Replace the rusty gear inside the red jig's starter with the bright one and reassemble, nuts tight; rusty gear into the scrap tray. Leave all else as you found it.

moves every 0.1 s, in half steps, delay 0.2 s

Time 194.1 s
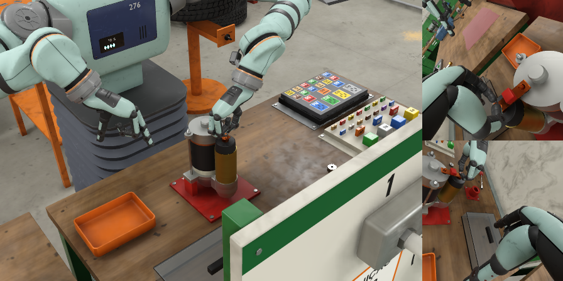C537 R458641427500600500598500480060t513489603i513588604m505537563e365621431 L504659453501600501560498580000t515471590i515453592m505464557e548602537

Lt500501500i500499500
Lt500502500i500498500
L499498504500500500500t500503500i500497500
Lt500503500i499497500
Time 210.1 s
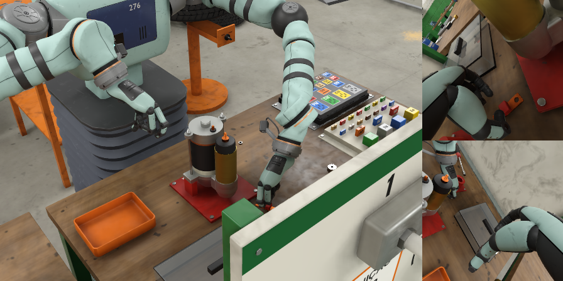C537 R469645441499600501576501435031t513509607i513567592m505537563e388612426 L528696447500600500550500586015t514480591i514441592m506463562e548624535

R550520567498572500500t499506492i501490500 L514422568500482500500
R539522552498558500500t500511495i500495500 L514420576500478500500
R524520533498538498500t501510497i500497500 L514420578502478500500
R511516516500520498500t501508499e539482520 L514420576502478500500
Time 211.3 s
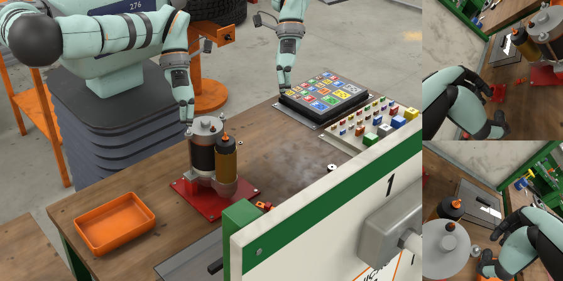C537 R484653459499600500516500401008t514524591i515552591m505536562e424593437 L538648491500600499507501600015t514480591i514441592m506463562e552584586

Rt500501500i500499500m500500499 L502482511
Ri499503501m500501500
Rm500500501
hold
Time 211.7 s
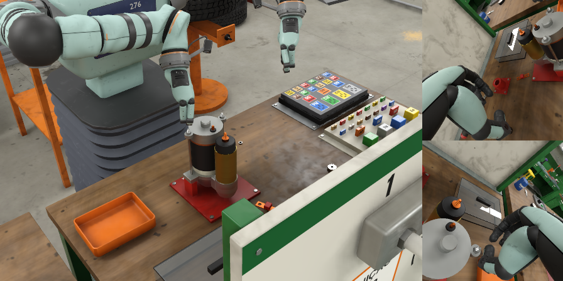C537 R484653459499600500516500401001t515528589i516548590m505536561e424593436 L540642496500600500502500600015t514480591i514441592m506463562e551584590

hold
hold
L494498499
R496498499 L494496499
hold
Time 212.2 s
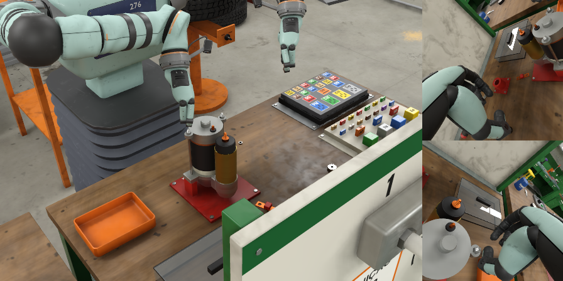C537 R484653459500600500516500401005t514526590i515552591m505537562e424593436 L540642496500600500502500600015t514480591i514441592m506463562e551584590

hold
R496496501
hold
R498500500
R498504500
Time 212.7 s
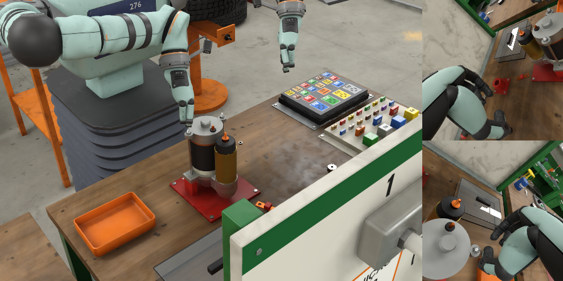C537 R484653459500600500516500401005t514526590i515552591m505537562e424593436 L539642496500600500502500600015t514480591i514441592m506463562e551584590

R496512499500502500500e504504501
R496520501e506506501
R498524502e506504501
R498524502500500498500e506508501
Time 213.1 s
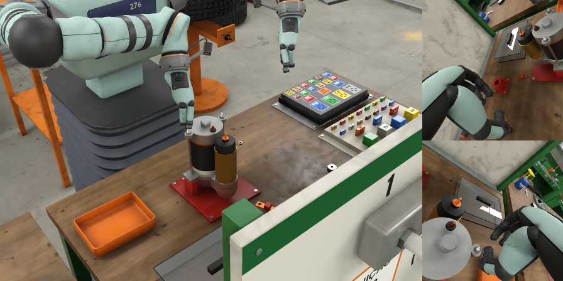C537 R484656459499600500515500401005t514526590i515552591m505537562e425594437 L539642496500600500502500600015t514480591i514441592m506463562e551584590

R498516500e504504501
R496508499e502504500
R498504500t500506500i500495500
hold
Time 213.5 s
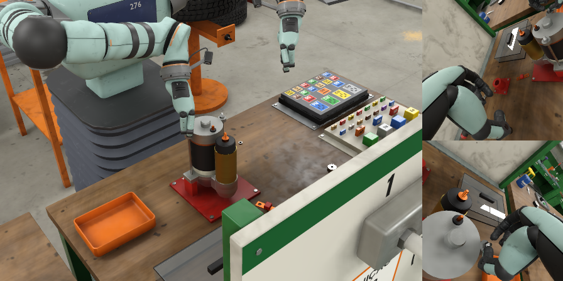C537 R484661459500600500515500401005t514526590i515552591m505537562e426594437 L539642496500600500502500600015t514480591i514441592m506463562e551584590

R496498501i501495500
Rt501499500i501495500
Rt500499499i500499500 L496498499
Rt501505496i501494496m500500499
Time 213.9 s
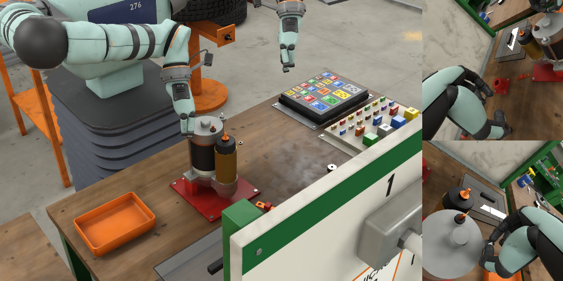C537 R484661459500600500515500401000t514530591i515548592m505536562e426594437 L539642496500600500502500600015t514480591i514441592m506463562e551584590

Rt500505497i500497497m500500498
Ri501496498m500500497
Rt501506498
Ri501495498m500500498
R498496500500492500500t501507497i501494497m500500498
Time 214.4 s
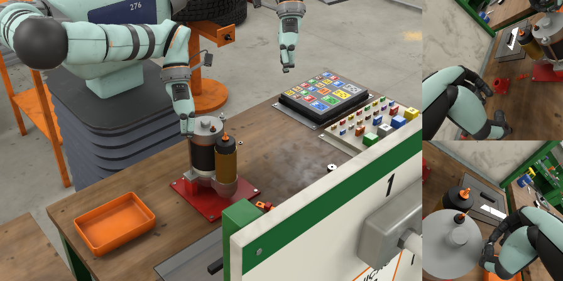C537 R484661459500600500515500401000t514529590i516548591m505537560e426594437 L539642496500600500502500600015t514480591i514441592m506463562e551584590

R498498500498478500500
R498498500498460500500t501508496i501493496m500500498
R498498500500446500500
R498498502502430500500t501509495i502491495
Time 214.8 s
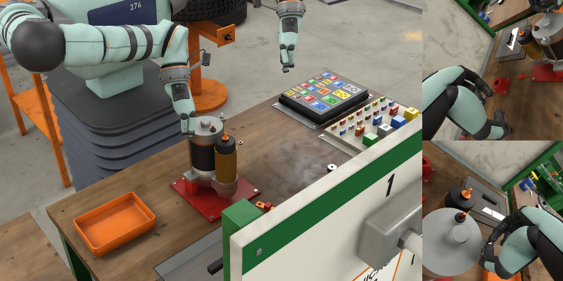C537 R484661459500600499526499404000t515529591i516548592m505537558e422598434 L539642496500600500502500600015t514480591i514441592m506463562e551584590

R498498502502412500500
R498498502500402500500t501510495i501490495m500501499
R498498502498400498500
R497498504500398498500t502511494i500489493m500500498
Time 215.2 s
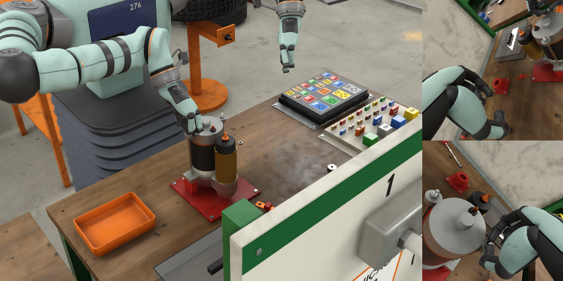C537 R484661459499600501575501433000t514530591i518547592m505537557e406612427 L539642495500600500502500600015t514480591i514441592m506463562e551584590

R498500502500398500500
R498500502500398498500t502513493i503488492m500500499e467532500
R498500502500400498500
R498500502500400500500t502514492i503487491m500501499
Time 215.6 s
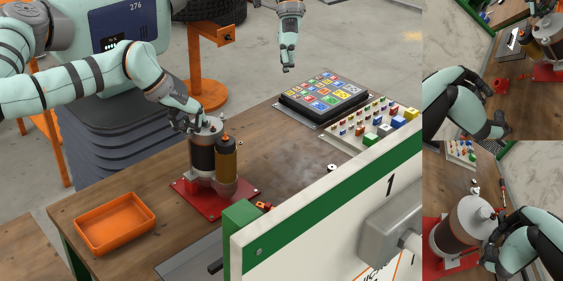C537 R485661459499600499600501503000t514529591i515548592m505537555e395619426 L539642495500600500502500600015t514480591i514441592m506463562e551584590

R498500502500400500500e536532505
R498498502502398500500t502515491i503486490
R498498502502398500500
R497498504502420500500t501508496i501492496
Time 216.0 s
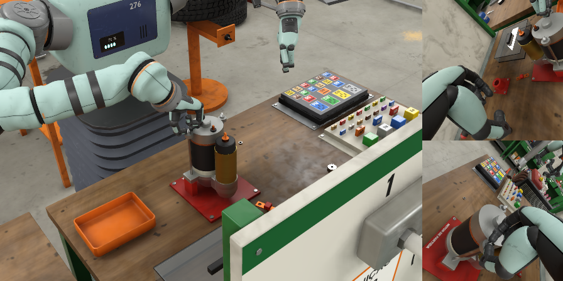C537 R485661459500600499571501571001t514530591i515548592m505538554e401625427 L539643496500600500502500600015t514480591i514441592m506463562e551584590

R497498504500460500500t500499500i499500500
Ri499501500
Rt500498500i500502500
Rt500497500i499503500
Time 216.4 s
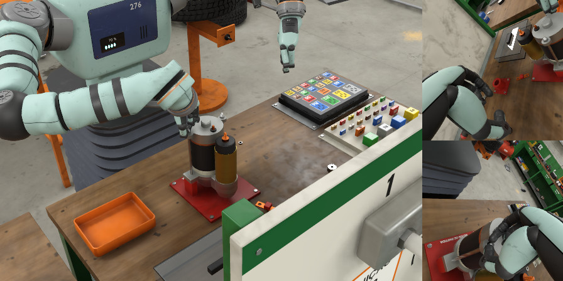C537 R485661459500600500531500595001t514529591i515548592m505538554e408625428 L539642495500600500502500600015t514480591i514441592m506463562e551584590

Rt500497500i499504500m500500501
Rm500499504
Ri500502500m500499506
Rm500499506
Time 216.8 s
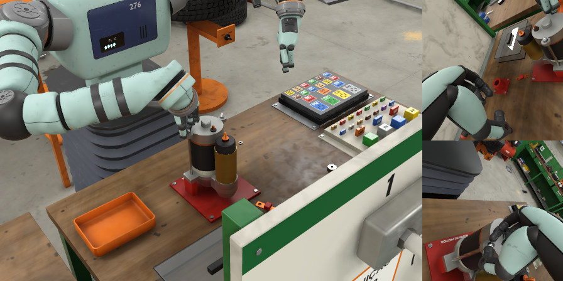C537 R484661460500600500531500595006t514526591i515551592m505538554e408625428 L539642495500600500502500600015t514480591i514441592m506463562e551584590

Rm500500505
R496498499500524500500
R496498497500566500500
R494498497500596498500
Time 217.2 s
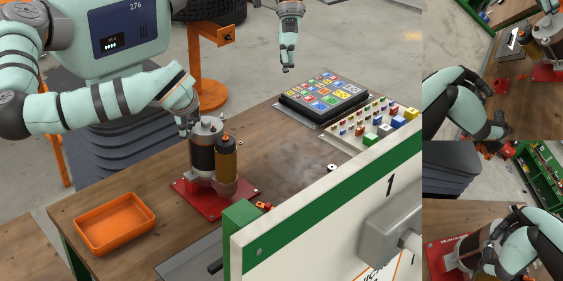C537 R485661460500600500534501594006t514526591i515552592m505537561e407625428 L539642495500600500502500600015t514480591i514441592m506463562e551584590

R494496499500604498500
R496496501500604498500
R498498502500604498500e480472498
R500498502500604498500
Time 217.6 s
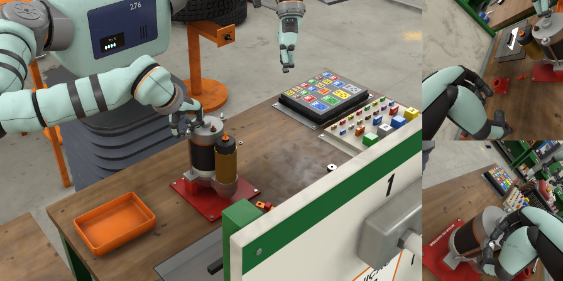C537 R484661459499600499587501550007t514526591i515553592m505537562e395620426 L539642495500600500502500600015t514480591i514441592m506463562e551584590

R500496502500604498500
R500496502500606498500
R500496500500606500500
R500496502500606500500
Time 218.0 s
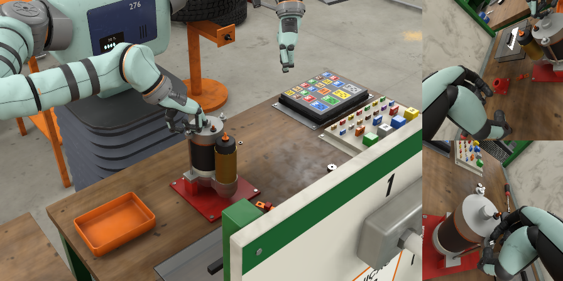C537 R484661459500600500597500475007t514526591i515553592m505537562e399614426 L539642495500600500502500600015t514480591i514441592m506463562e551584590

R500496502500606500500
R498496502498596500500
R498496500498578502500
R498496502500566502500e564422549 Le500500498
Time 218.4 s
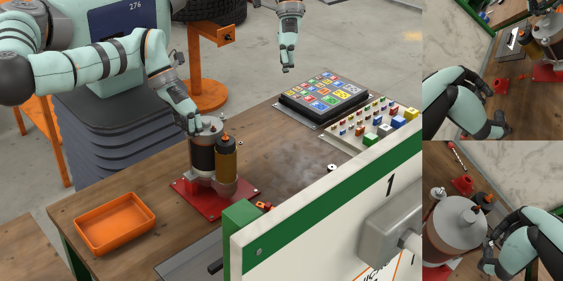C537 R484661459501600501551500414007t514526591i515553592m505537562e419601432 L539642495500600500502500600015t514480591i514441592m506463562e551584590

R497500506501562504500e570356595
R495498503499568504500e582320658
R496492499498578500500e577362675
R498490498498568498500t500505500e555432630
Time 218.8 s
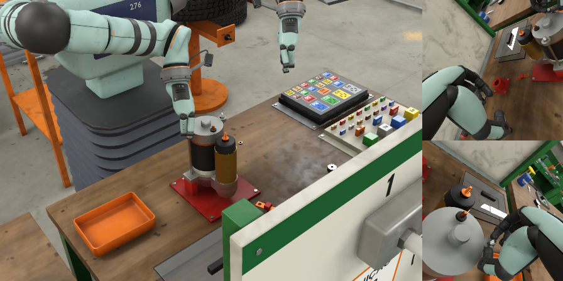C537 R484662460499600501502501400006t514526591i515552591m505537562e434573453 L539642495500600500502500600015t514480591i514441592m506463562e551584590

R499492496498536498500e527480560
R495498493500512500500e509498516
Rt501503500
R496498499t501498500i500499500
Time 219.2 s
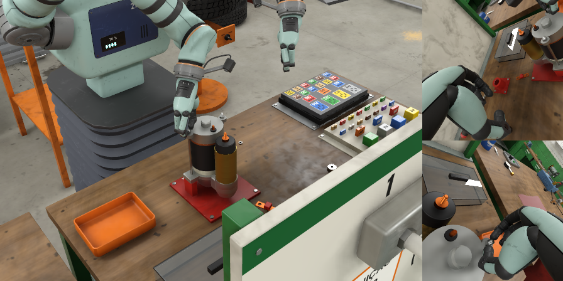C537 R484661459501600499463500407003t514529590i515552592m505537562e441564471 L540642496500600500502500600015t514480591i514441592m506463562e551583590

Rt501504497i501494497m500500499
Rt502510494i502489494m500500497
Rt502515492i503486492
Ri502491495m500500497
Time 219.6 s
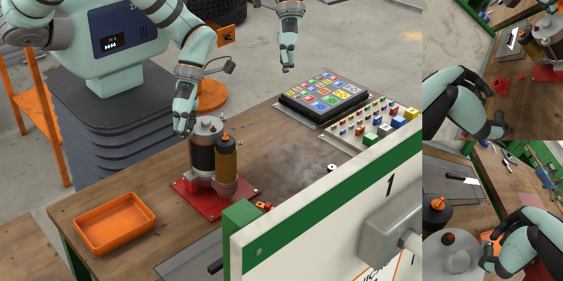C537 R484661459500600500463500407002t515529590i515549591m505537562e442564471 L539642496500600500502500600015t514480591i514441592m506463562e551583590

Rt502514492i502490495m500500497
R496498497500494500500t502514492
R499498496500458500500t502512493i500492496m500500497
R499498496500418500500t502511494i500493497
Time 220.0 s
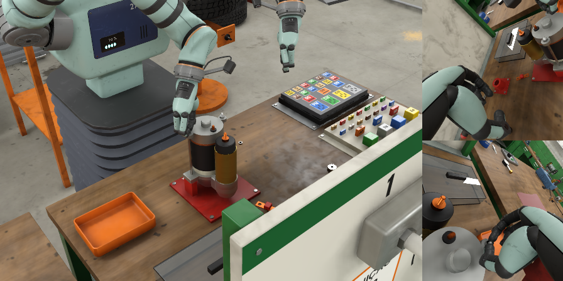C537 R484661459500600500464500407000t515530590i517546590m505537558e441564471 L539642496500600500502500600015t514480591i514441592m506463562e551583590

R499498496500398500500t502510495i500494497m500500498
R498498498500394500500t502509495i499495497m500500498e429516413
R498498498502394500500t502508496i501496498m500500498
R500498500502394500500
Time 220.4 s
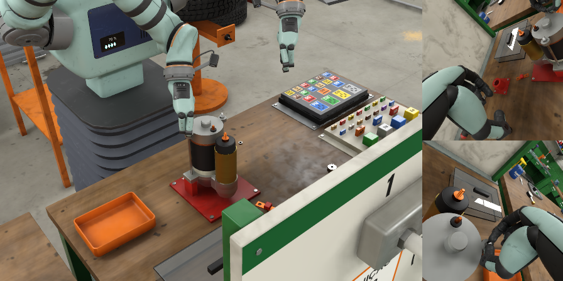C537 R484661459500600499523500403000t514530591i516546590m506537555e430564458 L539642496500600500502500600015t514480591i514441592m506463562e551583590

R500498500500392498500i501497498m500501498e407542421
R500498500500392498500
R500500502500396500500
R499500504500400500500e472492499
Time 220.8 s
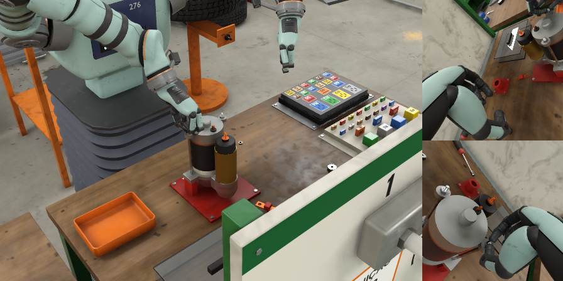C537 R484661459499600500586501448000t515530591i516546590m506537553e411572441 L539642495500600500502500600015t514480591i514441592m506463562e551583590

R499500506502418498500
R503500507501442496500
R504496503497456495500e579436588
R502496500496460497500e551472551
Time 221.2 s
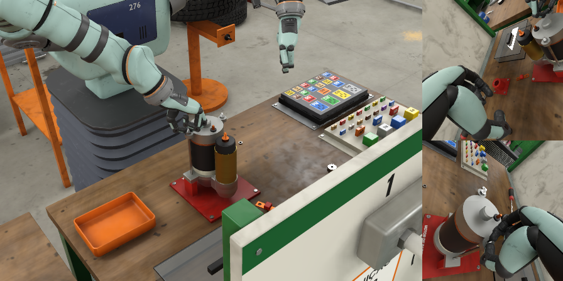C537 R484661459499600501599501511000t514531590i516548590m506538552e413563449 L539642495500600500502500600015t514480591i514441592m506463562e551584590

R500498502500458502500i500496498e528500515
R500498502500444502500t502509496i500495498e523514498
R499498504500418502500t502509495e523528484
R499498506500400502500e521548465
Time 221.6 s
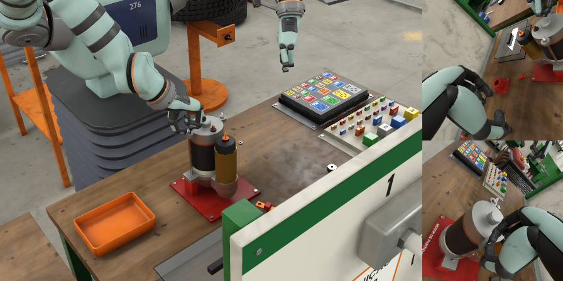C537 R485661459501600500590499543000t514530591i516546590m506538552e420561455 L539642496500600500502500600015t514480591i514441592m506463562e551584590

R497500506500394502500e517566452
R495500503500418500500t501505498i500498499e514560460
R495500503500462500500t500500501i500501500
Rt500499500
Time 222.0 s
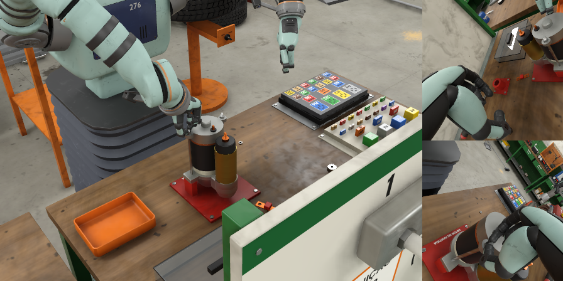C537 R485661459500600500540500591000t515530591i516546590m506538552e423571447 L539643495500600500502500600015t514480591i514441592m506463562e551584590

R495498503500498500500t500498500i500502500
Rt500497500i499503500
Rt500497500i499503500
Ri499504501m500499504
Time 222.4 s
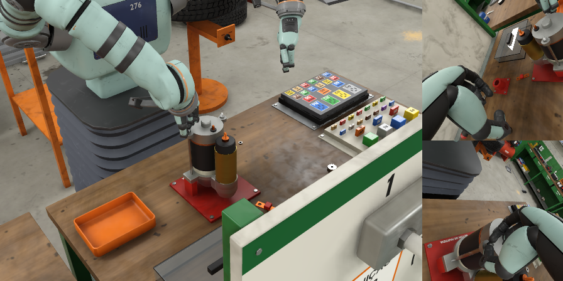C537 R484661460500600500532500595001t514529591i516547590m506538552e423572447 L539642496500600500502500600015t514480591i514441592m506463562e551584590

Rm500499505
R498498502
Rm500500505
R496498499500522500500i500501500m500500505e478504486
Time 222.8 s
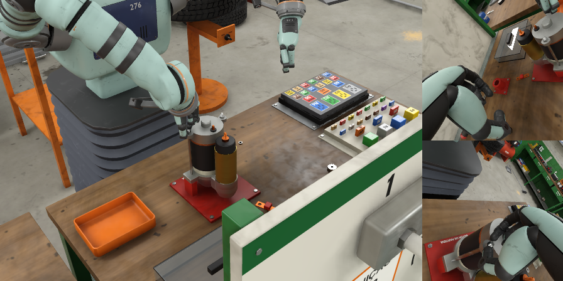C537 R485661459500600500532500595005t514526591i515551591m506537556e423572447 L539642495500600500502500600015t514480591i514441592m506463562e551584590

R496498497498566500500e448498476
R496498497498594498500
R496494501500602498500m500500502
R496494501500606498500
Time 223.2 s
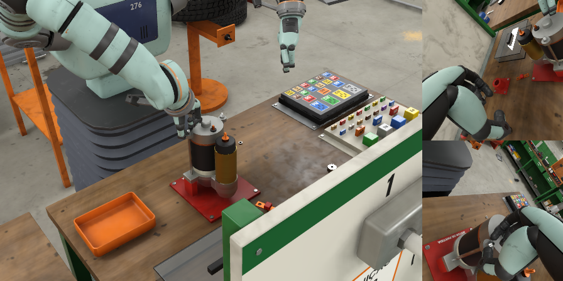C537 R485661459500600499560501580006t514526591i515553591m506537561e415570444 L539643495500600500502500600015t514480591i514441592m506463562e551584590

R498496502500606498500
R500498500500604500500
R498498498500604500500
R498498498498604500500e549474554
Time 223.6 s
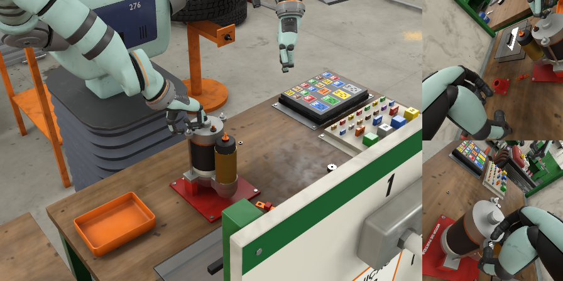C537 R484661459500600501599500513006t514526591i515553591m506537563e415561452 L539642496500600500502500600015t514480591i514441592m506463562e551584590

R500498500498604500500e553488545
R498498502498604500500e552506528
R498498502500604500500e554514527
R498498502500604502500
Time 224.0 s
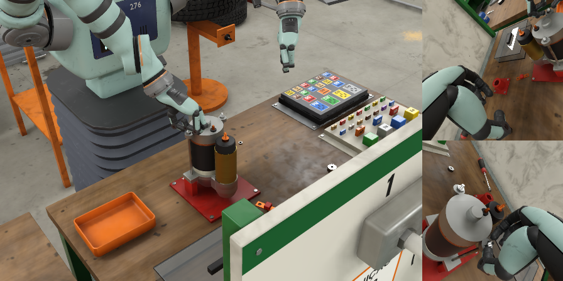C537 R484661459501600500579500438006t514526591i515553591m506537563e424558461 L539642496500600500502500600015t514480591i514441592m506463562e551583590

R499498504500604502500e573502577
R501496504498604500500
R501498504498604500500
R500498502500582500500t500505499i500495500
